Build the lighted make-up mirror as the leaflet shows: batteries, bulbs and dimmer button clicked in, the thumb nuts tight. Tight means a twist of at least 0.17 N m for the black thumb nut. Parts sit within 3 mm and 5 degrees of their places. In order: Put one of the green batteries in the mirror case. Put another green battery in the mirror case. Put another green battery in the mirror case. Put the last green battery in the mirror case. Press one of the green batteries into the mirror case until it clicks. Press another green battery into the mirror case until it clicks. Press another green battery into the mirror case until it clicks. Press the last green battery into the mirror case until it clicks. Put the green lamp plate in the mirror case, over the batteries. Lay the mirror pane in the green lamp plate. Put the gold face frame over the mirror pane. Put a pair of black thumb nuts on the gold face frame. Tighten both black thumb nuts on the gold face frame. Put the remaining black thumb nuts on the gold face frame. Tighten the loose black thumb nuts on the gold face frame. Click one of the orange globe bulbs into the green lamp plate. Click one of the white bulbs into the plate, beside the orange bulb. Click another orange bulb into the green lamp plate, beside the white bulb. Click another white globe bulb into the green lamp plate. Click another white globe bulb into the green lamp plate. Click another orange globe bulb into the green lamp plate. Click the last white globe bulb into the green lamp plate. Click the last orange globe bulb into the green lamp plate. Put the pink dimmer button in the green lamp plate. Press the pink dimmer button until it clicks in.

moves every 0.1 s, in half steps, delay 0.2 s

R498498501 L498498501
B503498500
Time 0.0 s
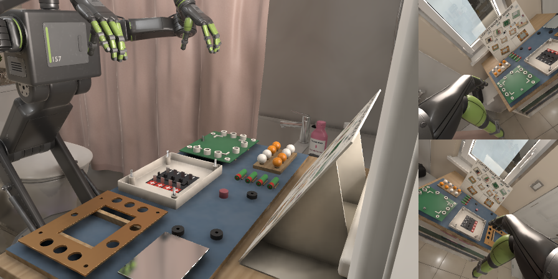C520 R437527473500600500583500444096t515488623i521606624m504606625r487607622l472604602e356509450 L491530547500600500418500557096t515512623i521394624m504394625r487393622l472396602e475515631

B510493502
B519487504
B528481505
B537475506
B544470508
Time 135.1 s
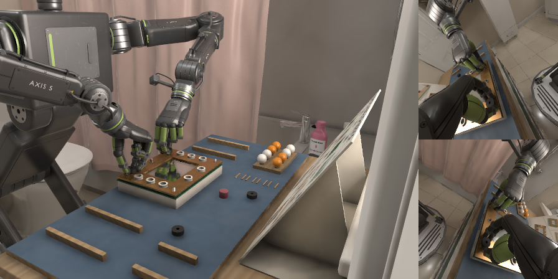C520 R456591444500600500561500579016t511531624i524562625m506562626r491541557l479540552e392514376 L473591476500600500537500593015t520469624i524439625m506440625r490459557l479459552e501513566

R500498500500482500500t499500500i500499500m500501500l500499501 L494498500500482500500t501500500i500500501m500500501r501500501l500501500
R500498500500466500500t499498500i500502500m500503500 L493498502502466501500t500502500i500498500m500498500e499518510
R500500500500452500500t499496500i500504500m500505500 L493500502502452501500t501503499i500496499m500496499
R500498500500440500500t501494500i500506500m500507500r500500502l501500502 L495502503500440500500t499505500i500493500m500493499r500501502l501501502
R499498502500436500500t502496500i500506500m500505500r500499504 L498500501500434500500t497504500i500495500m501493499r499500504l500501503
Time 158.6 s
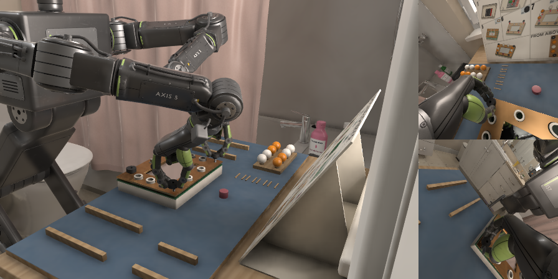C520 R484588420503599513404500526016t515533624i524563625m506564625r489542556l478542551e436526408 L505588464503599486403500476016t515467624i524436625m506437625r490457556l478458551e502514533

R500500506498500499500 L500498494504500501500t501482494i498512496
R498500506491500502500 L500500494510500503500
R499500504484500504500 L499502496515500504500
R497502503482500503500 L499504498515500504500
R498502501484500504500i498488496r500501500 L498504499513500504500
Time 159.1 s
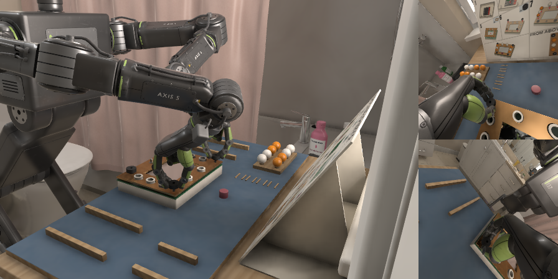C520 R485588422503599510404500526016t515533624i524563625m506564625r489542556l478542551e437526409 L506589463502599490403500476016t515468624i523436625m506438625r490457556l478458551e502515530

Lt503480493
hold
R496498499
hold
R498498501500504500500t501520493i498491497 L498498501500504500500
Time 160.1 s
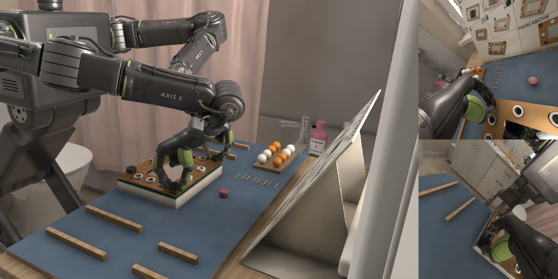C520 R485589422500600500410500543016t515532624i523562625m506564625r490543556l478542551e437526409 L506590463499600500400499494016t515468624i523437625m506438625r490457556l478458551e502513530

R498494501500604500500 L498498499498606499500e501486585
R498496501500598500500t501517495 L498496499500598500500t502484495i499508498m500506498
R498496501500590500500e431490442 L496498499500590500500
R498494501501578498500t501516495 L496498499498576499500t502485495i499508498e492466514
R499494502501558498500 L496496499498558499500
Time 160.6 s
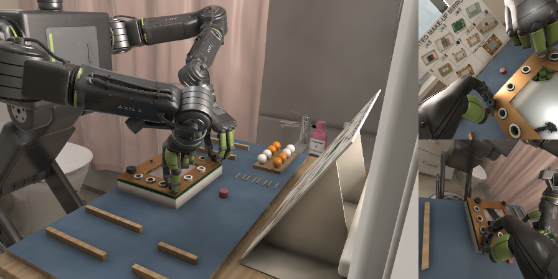C520 R484589422500600500480500598016t515532624i524562625m506564625r490543556l478542551e421526391 L506590463499600501435499576016t515469624i523437625m506438624r490457556l478458551e503509551

R499496502501546498500m500493498 L496496499498546499500
R499496502500542500500 L496496499498542499500e498490493
R499494502500540500500t501515495i499494498m500494498 L498496499498540499500e506524510
R499496502500544500500t501514495i499495498 L498498499500544500500e512562524
R499496502498550499500t501513496 L498498499500552500500
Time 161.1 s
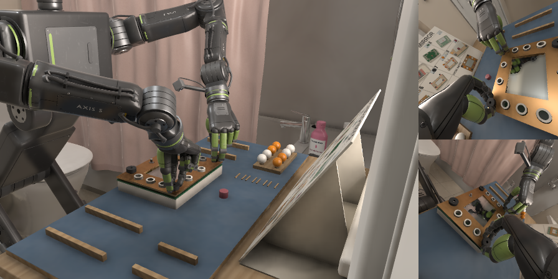C520 R484589422500600500538500593016t515532624i524562625m506564625r490543556l478542551e406522381 L506590463500600500487500599017t515469624i523437625m507438625r490457556l478458551e501503553

R500496500498556499500e477462492 L498496501500558500500
R500496500500558500500t501516495i498494498m500493497 L498496501500560500500
R500496500500552500500i498493498e496444505 L496496501500552500500
R500496500500542500500 L496496501498542499500
R500496500498536499500t501516495 L498496501498536499500
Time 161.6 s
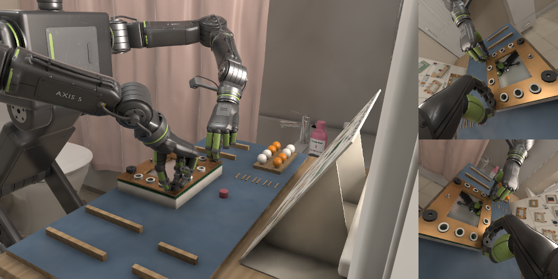C520 R484589422500600500576500564016t515532624i523562625m506564625r490543556l478542551e402511380 L506590463500600500535500594016t515469624i523437625m507438625r490457556l478458551e504520555

R500496500498534499500e522436527 L498496501500534500500
R500496500498534499500 L498496499500534500500
R498496499500534500500e521454529 L498496501500534500500
R498498501500538500500e500502500 L498496501501538498500
R498498499500552500500e483552472 L498496499502550499500
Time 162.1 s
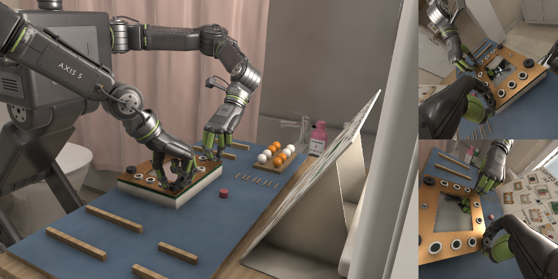C520 R484589422500600500592500539016t515532624i523562625m506564625r490543556l478542551e406497386 L506590463499600499562501579017t515469624i523437625m507438625r490457556l478458551e504524551

R499496498498562499500e487570472 L496496499502560499500
R499496498498570499500 L498496499500566500500
R501496498498584499500 L498496501500582500500e488508409
R501496498498598499500 L498498501501598498500
R499494498498606499500e571512542 L498498501501604498500e468496392
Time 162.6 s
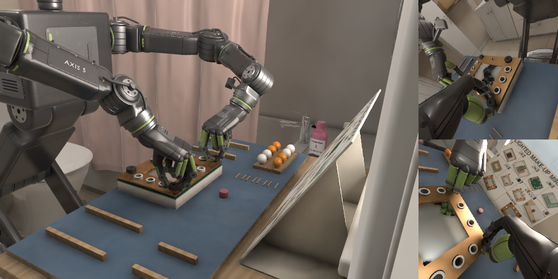C520 R484589423500600500599500483016t515533624i523562625m506565625r490543556l478542551e407508383 L506590462499600499594501533016t515469624i523436625m507438625r490457556l478458551e502527532

R499494498500606500500 L498496501501604498500
R499496498498592499500e565508549 L498496501501592498500
R496496499498576501500 L498496501502576499500
R496494499498556501500 L498496501502554499500
R496494499499536502500 L499498502501534498500
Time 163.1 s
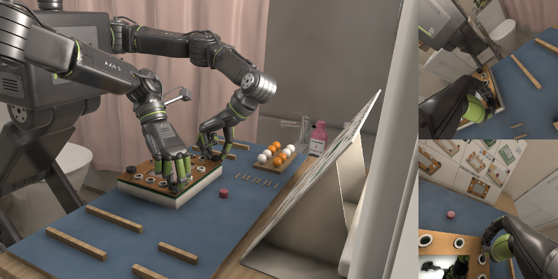C520 R484589423501600501554500416016t515532624i523562625m506564625r490543556l478542551e421511392 L506590462499600499588500453016t516469624i524436625m507438625r490457556l478458551e496527513

R496494499499518502500t501515495i499494498 L499496502501518498500
hold
hold
R494494498500484500500t500511496i499495498m500495498 L498496501498482499500t501489497i499506498m499504498
R494492498500464500500t500504499i500498499m500498499 L498492501498462499500t500496499i500502499m500502499
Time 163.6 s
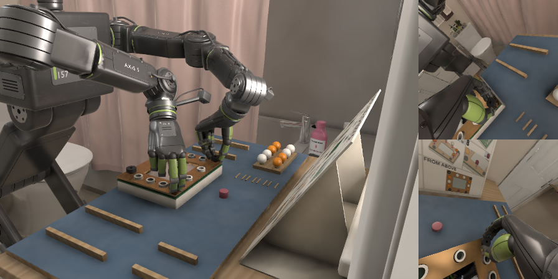C520 R484589423500600500527500404016t515532624i523562625m506565625r490543556l478542551e427513397 L506590462500600500570500428016t515468624i524436625m507438625r490457556l478458551e494526508

R494488498500432500500t499499500i500501500m500501500e456480463 L499490502498432499500t500501500i500499500m500499500e518500532
R496486499500404500500t499497500i500503500m500504500e433474448 L498488501500406500500t501503500i500497500m500497500e525498559
R496490499500392500500t499496500i500504500m500505500e424480446 L497490503500394500500t501504500i500496500m500497500e535500584
R496498501500390500500m500502500e422488452 L499496504498392499500i500498500m500497500r500500501l500500501e533502600
R498500501500394500500t500497500r500500503l500499501 L499498502498396501500t500503500r500500503l500501503
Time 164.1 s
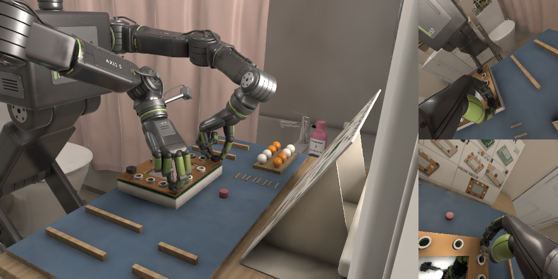C520 R484588422500600500567500425020t516530625i524564625m506566625r490543556l478542551e418510390 L506588462500600500595500468020t515470624i524434625m506435625r490457556l478458551e498526516

R498500501500402500500t500498500i500501500r500499504l501498505 L499498502498402501500r501503505l501503504e519496597
R498498501502418501500r500498507l501498504e476470496 L497498503498420501500m500499500r500502506l501501504
R498496501502438499500r500499504l501499506e496460507 L497498503498442501500i500499500r500501503
R498494499501452498500i500501500r500500503 L499496502498454501500r500500502l500500502
R496502499500458500500r500500502l500500504 L498502501499458502500r500500502l500500502
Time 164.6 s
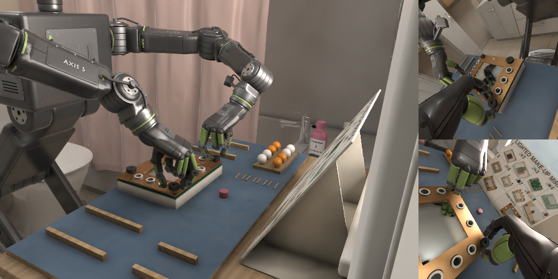C520 R484588422499600500600501506027t515526624i524568625m506568625r490542561l478540554e403505382 L506588463500600500584500554027t515474624i524432625m507432625r490460561l478461555e504525542

R500498500501460498500r500500502l500500502e494518492 L498498501500458500500
R500498500500456500500e484558477 L498498501500456500500r500500502l500500502
R496498499500450500500m500501500r500499501 L498496501498450499500r500500502
R496498501502444501500 L498498501500446500500r500500502
R498498501500442500500r500499501 L498498501500446500500l501500501
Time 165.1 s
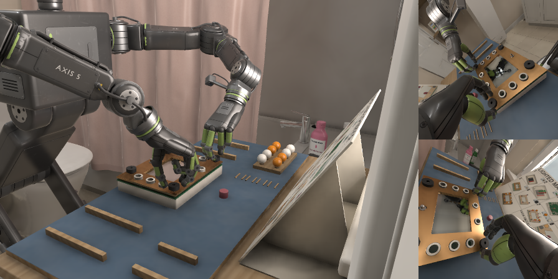C520 R484588422500600500587501550027t515526624i524568625m506568625r490541565l478539559e401509380 L506588463500600500551500586027t515474624i524431625m507432625r490460564l478460558e504520554

R498498501501446498500 L498498501500448500500e495448505
R498498501502452499500 L498498501500452500500
R498498501501456498500 L496496499500456500500l500501501
R500498500500456500500 L496496499500458500500
R500498500500458500500 L498498501500458500500e491452479
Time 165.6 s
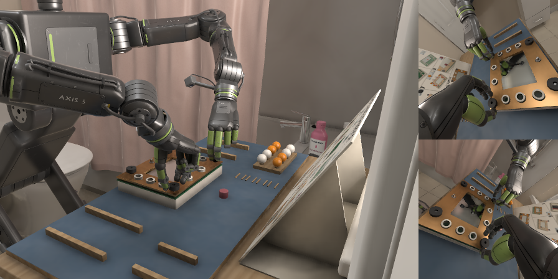C520 R484588422500600500557500582028t515526624i524568625m506569625r490540566l478539559e403520380 L506588463500600500510500600027t515474624i524431625m507432625r490460566l479460559e502510556

R499498502500454500500 L495500503499454502500e498488493
R500498500498448499500 L496500501499448502500e508532510
R500498500500444500500 L499498502500442500500e512558518
R499498502500442500500 L502496501500438500500e511554507
R498500501500426500500 L500498500500424500500
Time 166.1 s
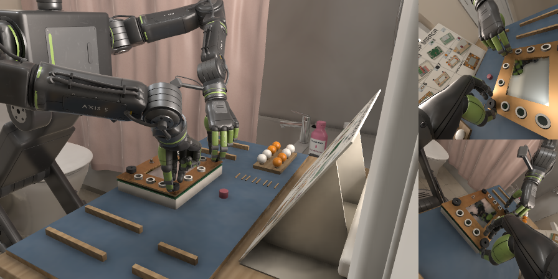C520 R484588422500600500517500599028t515526624i524568625m506569625r490540566l478539559e411525384 L506589463499600500468499595027t515474624i524431625m507432625r490460566l478461560e502504554

R498498499499406498500e579506565 L498498499501406498500
R500498500501394498500 L498498499501394498500
R499498502500392500500e576498585 L498498499500392500500e498512402
R497498503499404502500 L496498499500402500500
R498500501498418499500 L496502499500418500500e490504423
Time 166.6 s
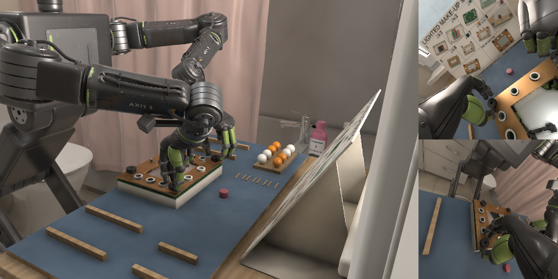C520 R484588422501600501436500577028t515526624i524568625m506569625r490540566l478539559e432527403 L506588463500600500407500536027t515474624i524431625m507432625r490460566l478461560e503515541

R498506501498440499500 L496506501502440501500
R498504499498460499500 L498504499502460499500
R498504499498478499500 L498504501502478501500
R498502501 L498500501500492500500
R498498501500498500500
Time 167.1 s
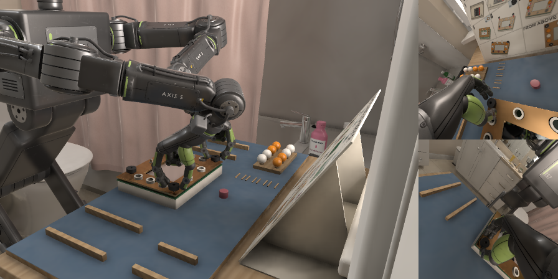C520 R484589422500600500404500528028t515526624i524568625m506569625r490540566l478539559e438527411 L506590463500600500402500478027t515474624i524431625m507432625r490460566l478461560e501517527

hold
R498498501
Rt500503500i500499500m500498500 Lt500499500i500502500m500502500
R498498501500502500500t500505500i500496500m500496500 Lt500497500i500504500m500505500
Rm500496500 Li500504500
R498498501500504500500i500496500m500496500 L498498501500504500500t500497500i500504500e499492498
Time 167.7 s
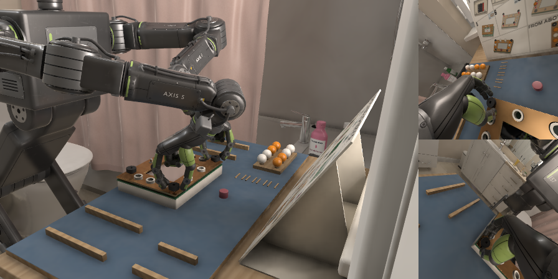C520 R484589422500600500404500526026t515527624i524568625m506568625r490540566l478539559e438527411 L506590463500600500403500476026t515474624i524432625m506433625r490460566l478461560e501517527

R498498501500508500500t500503499i500501500m499500500 L498498501500508500500t500501500i500499500m500501500
R496498501500520500500t500508497i499499499m500498499r500500498l501500499 L496498499500520500500t500496499i499502499m500502499r500500499l500500499
R496498499500534500500t501511497i499497499m500497498r500500497l501500497 L496498501500534500500t501490498i499505499m499505498r500500497l501500497
R496498499498558499500t500507498i500498500m500498499e479504471 L498498501500560500500t501486496i499507498m499507497
R496496499498586499500t501508498i500498500r500500497l501500497 L498498499500586500500t500492498i500505499m500504498r500500497l501499497
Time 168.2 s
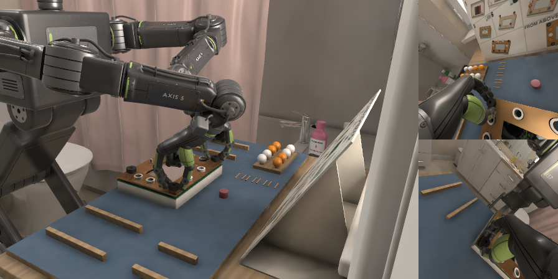C520 R485589422500600500407500537019t515530624i523565625m506564625r490540565l479539559e437528410 L506590463500600500401500487019t515470624i523435625m506437625r490460565l478461559e502515530

R496496499500602500500t502509498i500497499m500497499r500500497e446502431 L498498499500602500500t500492498i499507499m500505499r500500497l501499497e508488585
R496498501500608500500t503511497i499496499m500495499l500500498 L498498501498608499500
R496496501500604500500t503513496m500495498r500500497l500500498e422496422 L496498501498604499500t500491498r500500497l500500498e498482576
R496496501501600498500t503514496i499495499m500494498l500500498 L496500501500600500500t500489497i499507498m500505498l500500498
R496496501501588498500t503515495i499495498r500501497l500501498e426490444 L496498501500586500500t500488496r500499497l500500498e492462523
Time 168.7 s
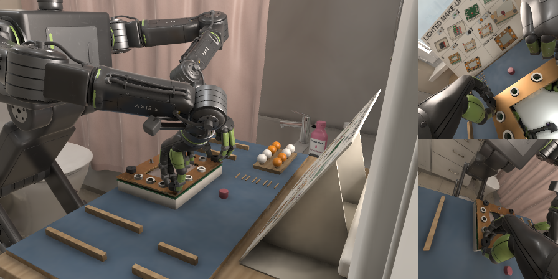C520 R485590422500600499466501594018t514531624i523564625m506564625r490540560l479540555e422528392 L506590463500600500425500566017t516469624i523436626m506438625r490460561l479460555e503511552

R496496501501566498500t503516495i499493498m500493497l500501498 L496498501499564502500t501489497l500499498
R495496503501550498500 L496498499499550502500t501490498r500499498
R495496503500544500500r500501499l500501499 L498498499500544500500t501491498l500499499
R497496503500544500500e471484484 L498498499498542499500i499506498r499499499l500499499e505522505
R497496503500546500500 L498498499500546500500t501491497m500504498
